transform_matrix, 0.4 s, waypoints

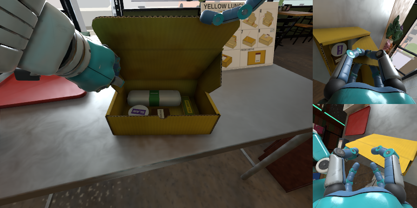R 375 -58 293, 38 71 -59, -31 -50 -81, 44, tips 0 -29 123, 28 0 123, 0 28 123, -29 0 123. L 410 102 148, 74 -6 -67, 41 83 38, 2, tips 0 7 122, 8 0 123, 0 -8 122, -8 0 123. Base. Head 0 42. Camera 159 0 289, 74 0 -67, 0 -100 0
right matrix: 0.873 -0.311 0.376 0.375 -0.487 -0.505 0.713 -0.058 -0.032 -0.805 -0.592 0.293; gripper: 0.044; thumb: 0.000 -0.029 0.123; index: 0.028 0.000 0.123; middle: 0.000 0.028 0.123; ring: -0.029 0.000 0.123
left matrix: -0.528 0.410 0.743 0.410 0.554 0.830 -0.065 0.102 -0.644 0.378 -0.666 0.148; gripper: 0.002; thumb: 0.000 0.007 0.122; index: 0.008 0.000 0.123; middle: 0.000 -0.008 0.122; ring: -0.008 0.000 0.123
base: 0.000 0.000 0.000
head: 0.002 0.734

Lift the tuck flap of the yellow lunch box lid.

right matrix: 0.873 -0.312 0.375 0.377 -0.487 -0.505 0.713 -0.054 -0.033 -0.805 -0.593 0.287; gripper: 0.041; thumb: 0.000 -0.027 0.123; index: 0.027 0.000 0.122; middle: 0.000 0.027 0.123; ring: -0.028 0.000 0.122
left matrix: -0.533 0.412 0.739 0.412 0.551 0.832 -0.066 0.103 -0.642 0.372 -0.670 0.146; gripper: 0.000; thumb: 0.000 -0.002 0.117; index: -0.014 0.001 0.108; middle: 0.000 0.010 0.110; ring: 0.011 0.001 0.112
